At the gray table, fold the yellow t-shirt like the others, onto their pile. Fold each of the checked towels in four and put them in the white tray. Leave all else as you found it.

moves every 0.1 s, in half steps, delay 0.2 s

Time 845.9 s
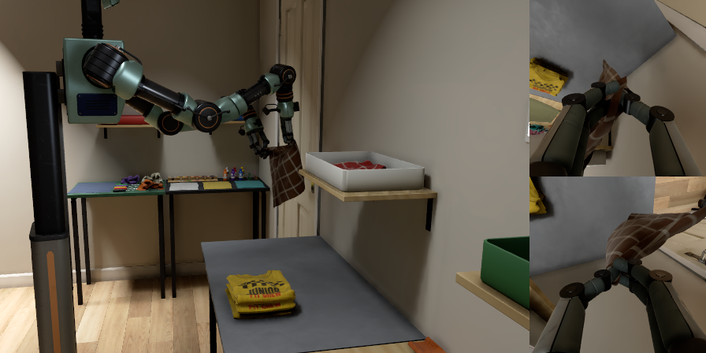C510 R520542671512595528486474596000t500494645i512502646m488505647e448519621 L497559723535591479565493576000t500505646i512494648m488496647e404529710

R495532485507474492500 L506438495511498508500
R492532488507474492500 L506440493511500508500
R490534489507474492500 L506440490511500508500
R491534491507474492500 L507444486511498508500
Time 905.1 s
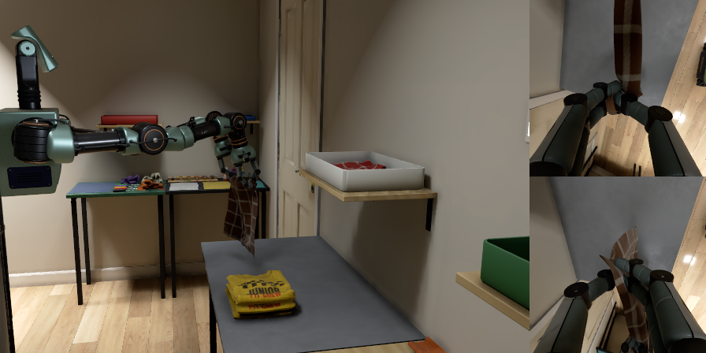C510 R486582668525596514407528476000t500498645i512504646m488503647e407535613 L468582708535593489411529465000t500500643i512496647m488496647e373547694

hold
hold
hold
hold
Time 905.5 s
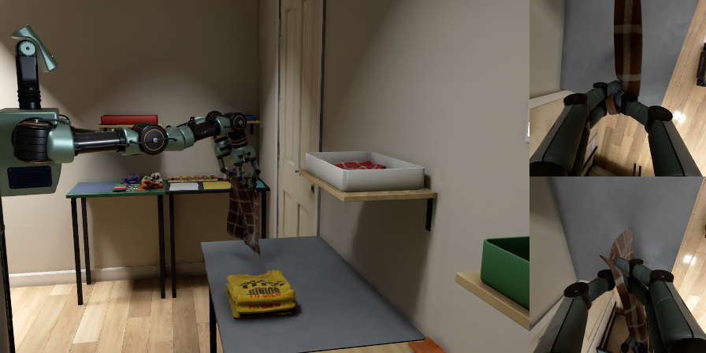C510 R486582668525596514407528476000t500498645i512504646m488503647e407535613 L468582708535593489411529465000t500500643i512496647m488496647e373547694

hold
hold
hold
hold
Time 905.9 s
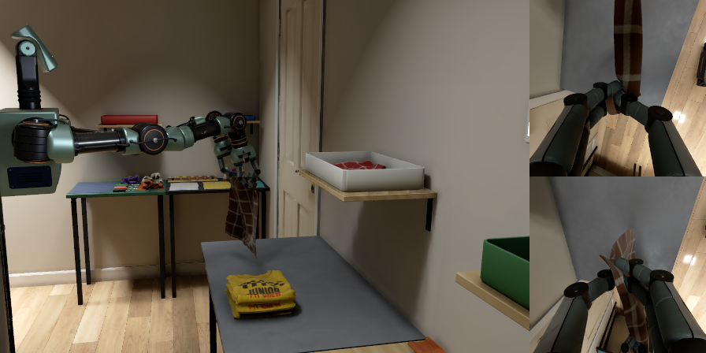C510 R486582668525596514407528476000t500498645i512504646m488503647e407535613 L468582708535593489411529465000t500500643i512496647m488496647e373547694

hold
hold
B504500500
B512501500
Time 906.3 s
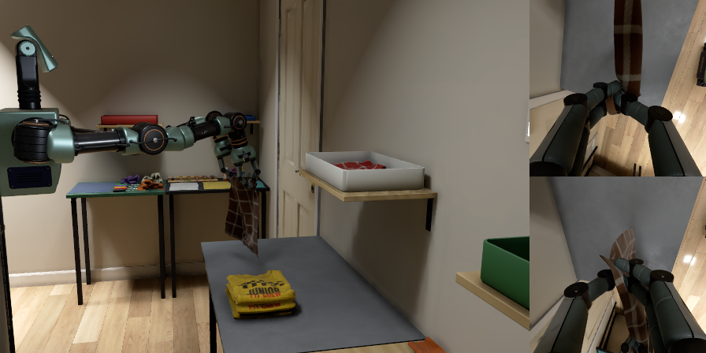C510 R486582668525596514407528476000t500498645i512504646m488503647e407535613 L468582708535593489411529465000t500500643i512496647m488496647e373547694

B522501500
B531501500
B539501500
B546502500
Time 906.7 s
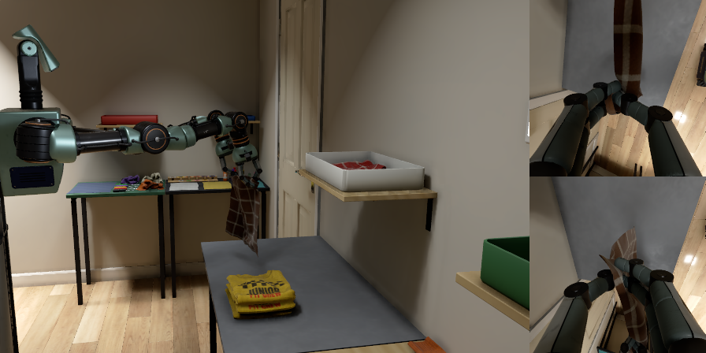C510 R489581669525596514407528476000t500498645i512504646m488503647e411535614 L471581709535593489411530465000t500500643i512496647m488496647e377546696

B551502499
R494496496 B554502499
L494496496 B556502500
B556503500
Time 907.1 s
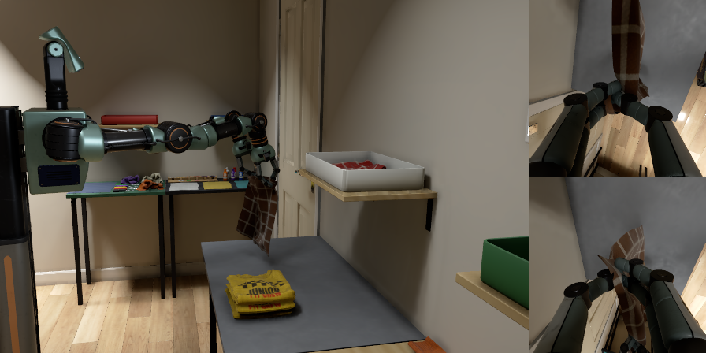C510 R506582677525596514407528476000t500498645i512504646m488503647e427535622 L489582717535593489411529465000t500500643i512496647m488496647e393546703

B556503500
B553502499
B549502500
B544502500
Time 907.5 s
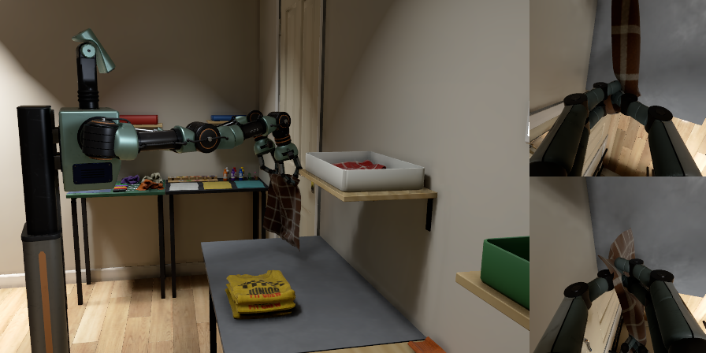C510 R528582687525596514407528476000t500498645i512504646m488503647e448535632 L510582727535593489411529465000t500500643i512496647m488496647e415547713

B538502500
B530501500
B522501500
B512500500
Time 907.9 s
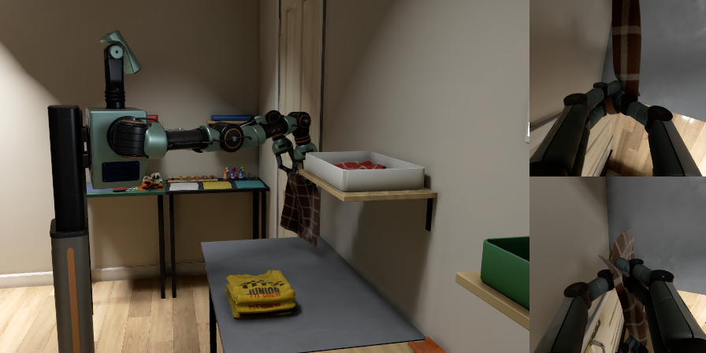C510 R545582695525596514407527476000t500498645i512504646m488503647e465536640 L528582735534593489411529465000t500500643i512496647m488496647e432547721

hold
hold
hold
hold
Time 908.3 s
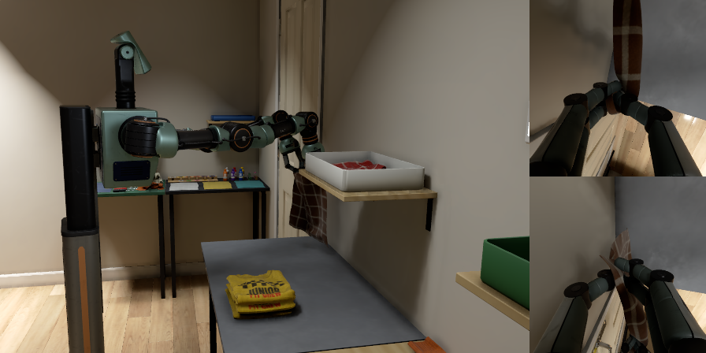C510 R551582698525596514407528476000t500498645i512504646m488503647e471536643 L533582738534593489411529465000t500500643i512496647m488496647e437547724

hold
hold
hold
hold
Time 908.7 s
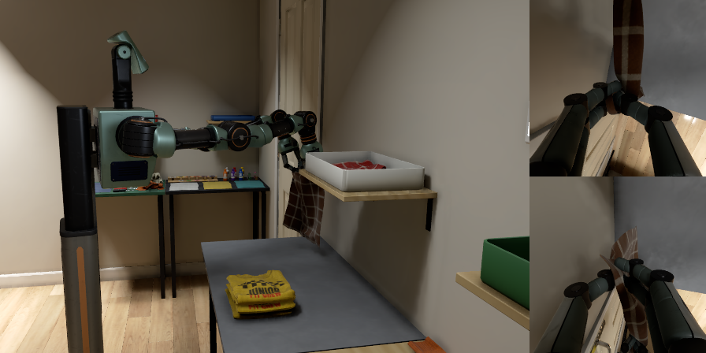C510 R550581697525596514407528476000t500498645i512504646m488503647e471535642 L532582737535593489411529465000t500500643i512496647m488496647e437547723

hold
hold
hold
R487510491501500502500 L490508494499500503500
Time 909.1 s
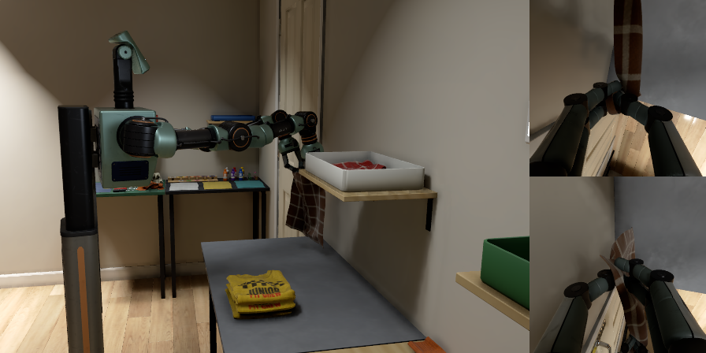C510 R550581698525596514407528476000t500498645i512504646m488503647e471536642 L533582737535593489411529465000t500500643i512496647m488496647e437547724

R482520486500500504500 L484518490
R477526484501500506500 L481524487497502504500
R478520486500498504500 L479522488498502505500
R475522485501498506500 L477518489498502505500
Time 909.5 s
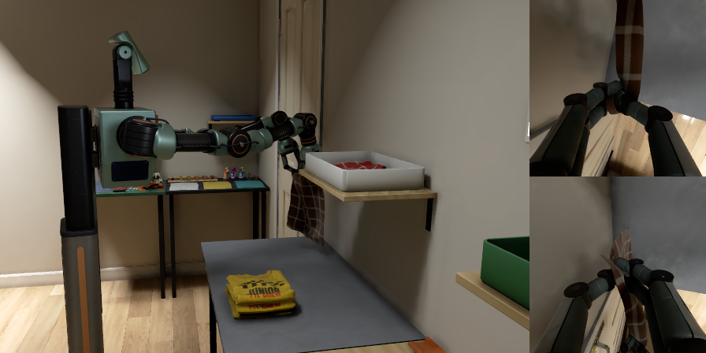C510 R549584697523596514407526476000t500498645i512504646m488503647e471542642 L532584737534593488411528465000t500500643i512496647m488496647e437549723

R475518485499500507500 L476518487498500505500
R473518484499500507500 L474518488497500508500
R472516487500500509500 L473516489497502508500
R473514489498500510500 L473514489497502508500
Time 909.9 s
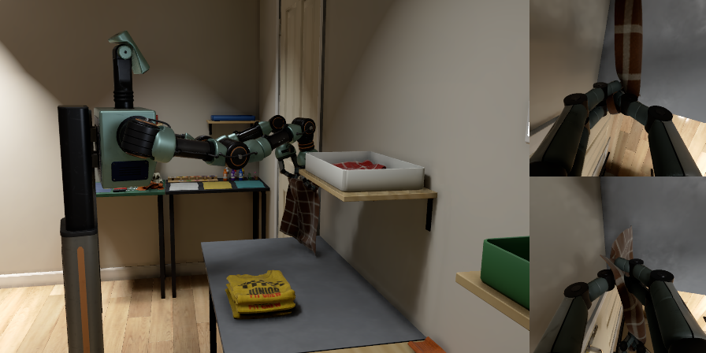C510 R545589694519597514406522475000t500498645i512504646m488503647e469551642 L528589734530594486409524465000t500500643i512496647m488496647e436555722

R472512487498500510500 L472514487497502508500
R472514487500498509500 L472512487497500508500
R472514487501498506500 L470514488497500508500
R473514486501500506500 L472512487496502506500
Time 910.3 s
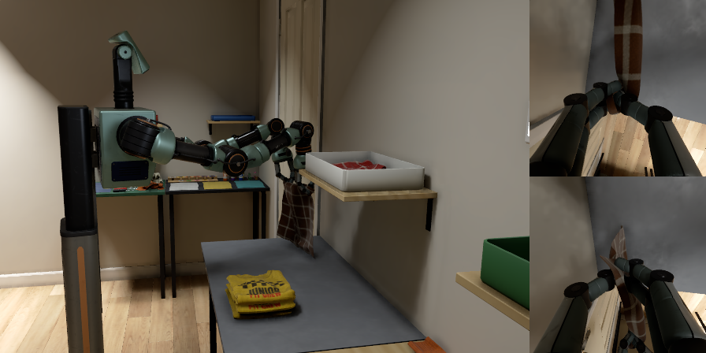C510 R539592692513598514404516475000t500498645i512504646m488503647e468557641 L523592732524596484408518466000t500500643i512496647m488496647e435560721

R472514487502500508500 L472514487498502505500
R472512487502500508500 L473512489498502505500
R473512486503498505500 L473512489498500505500
R481508492 L481506492
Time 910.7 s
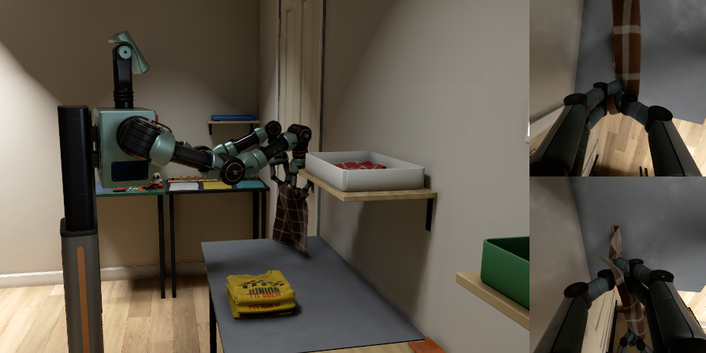C510 R534596690507599515404511475000t500498645i512504646m488503647e466564640 L517595730520596482407513466000t500500643i512496647m488496647e433565719

R491502495
hold
hold
hold
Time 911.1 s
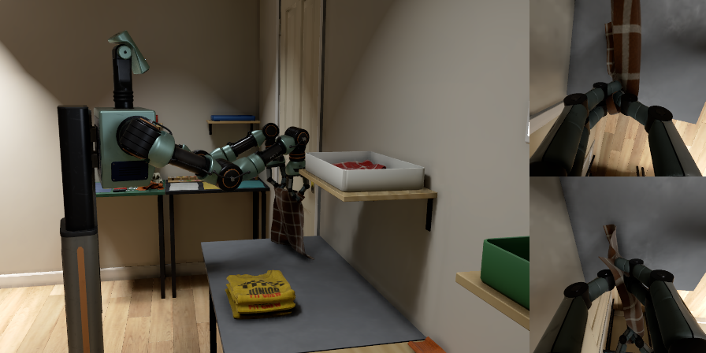C510 R530597688505599516404509474000t500498645i512504646m488503647e464568639 L513597728518597481407510466000t500500643i512496647m488496647e431569718

hold
hold
L500498500
hold
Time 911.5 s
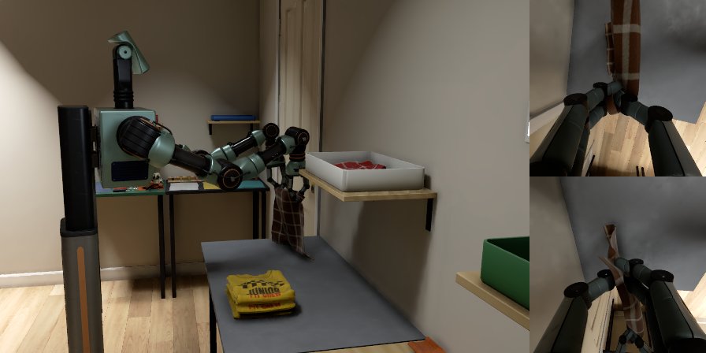C510 R530598688505599516404509474000t500498645i512504646m488503647e464568639 L514597728517597481407510466000t500500643i512496647m488496647e431569718

hold
hold
L497496499 B498500500
B488500500
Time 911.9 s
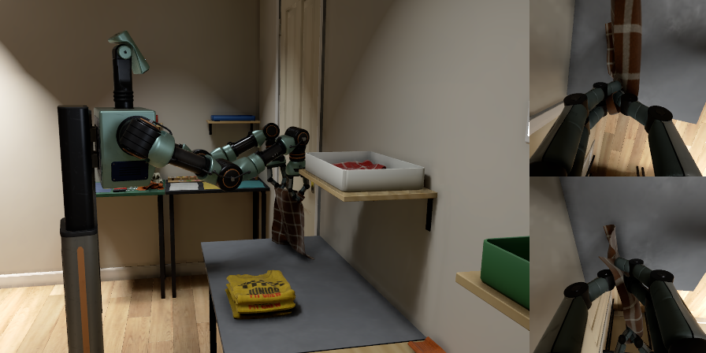C510 R530597688505599516404509474000t500498645i512504646m488503647e464568639 L514597729517597481407510466000t500500643i512496647m488496647e432568719

B472500500
B457500500
B450500500
B455500500
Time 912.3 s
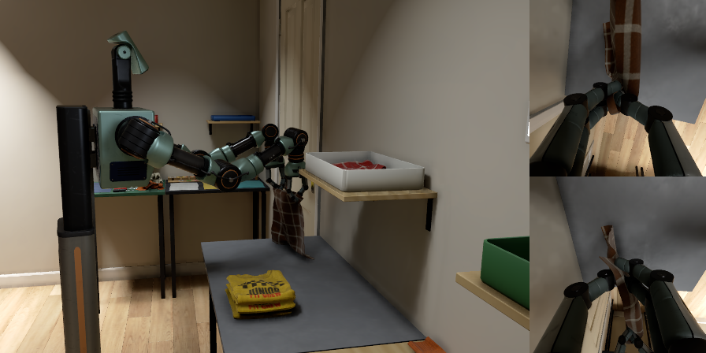C510 R528599687504599516404508474000t500498645i512504646m488503647e459568638 L511598727517597481407509466000t500500643i512496647m488496647e427568717

B468500500
hold
hold
hold
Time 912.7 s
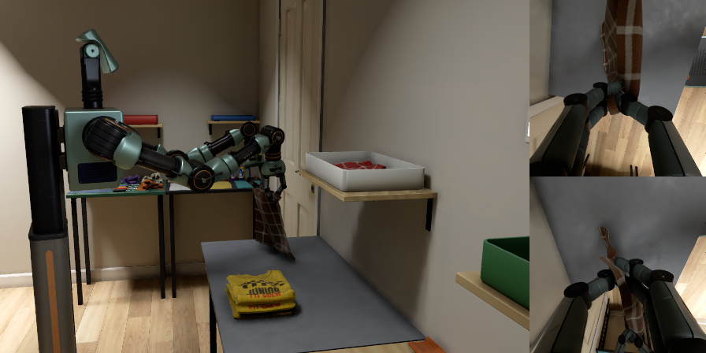C510 R507596678506598516404510474000t500498645i512504646m488503647e442568630 L490595718518597482407511466000t500500643i512496647m488496647e410568710

hold
hold
hold
hold
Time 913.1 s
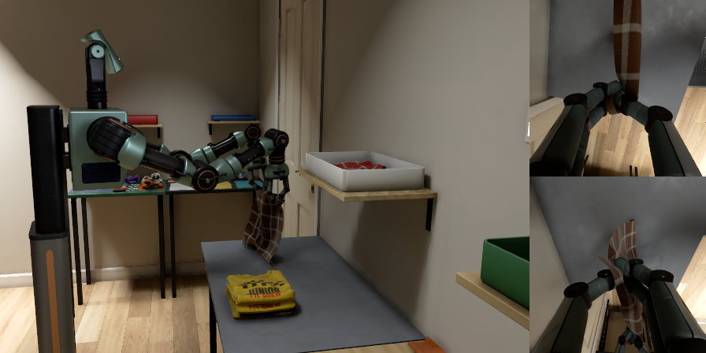C510 R511599680504599516404508474000t500498645i512504646m488503647e443568630 L495599721517597481407509466000t500500643i512496647m488496647e411568710

hold
hold
hold
hold
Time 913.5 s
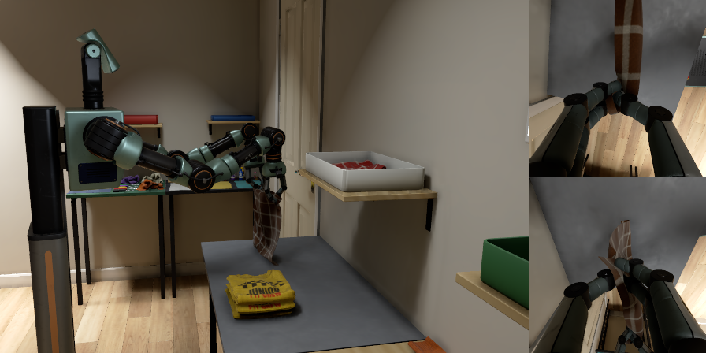C510 R509597679505599516404509474000t500498645i512504646m488503647e443568630 L492597719518597481407510466000t500500643i512496647m488496647e410568710

hold
hold
hold
hold
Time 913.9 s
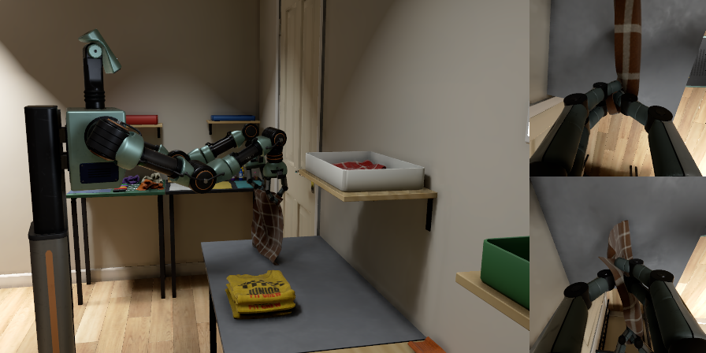C510 R509597679505599516404509474000t500498645i512504646m488503647e443568630 L493597720517597481407510466000t500500643i512496647m488496647e410568710

hold
hold
hold
hold
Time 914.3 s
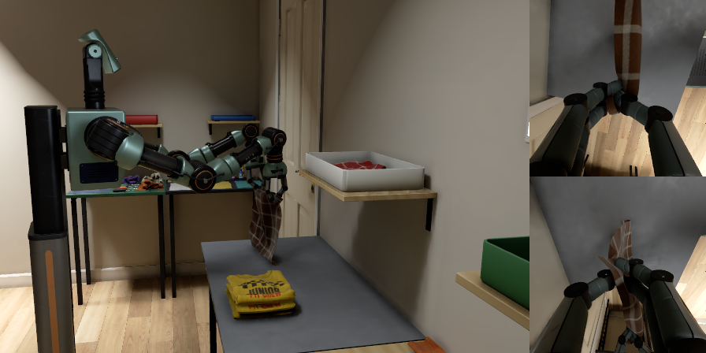C510 R509598679505599516404509474000t500498645i512504646m488503647e443568630 L493597720517597481407510466000t500500643i512496647m488496647e410568710

hold
hold
hold
hold
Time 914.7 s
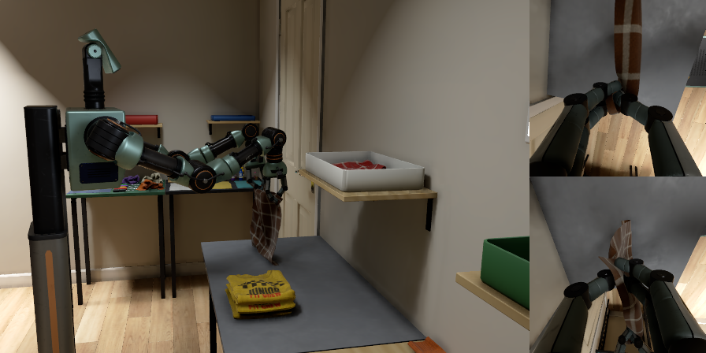C510 R509597679505599516404509474000t500498645i512504646m488503647e443568630 L493597720517597481407510466000t500500643i512496647m488496647e410568710

hold
hold
hold
hold
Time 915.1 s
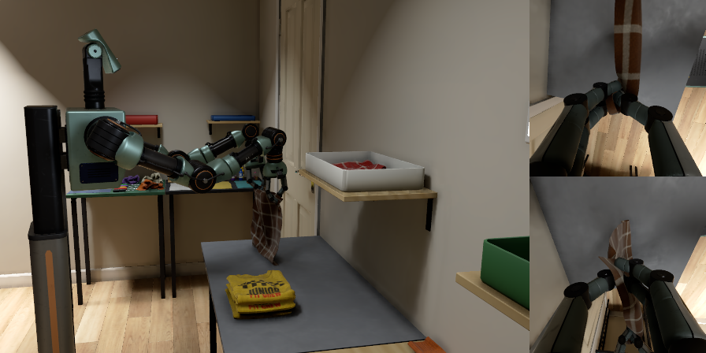C510 R509597679505599516404509474000t500498645i512504646m488503647e443568630 L493597720517597481407510466000t500500643i512496647m488496647e410568710

hold
hold
hold
hold
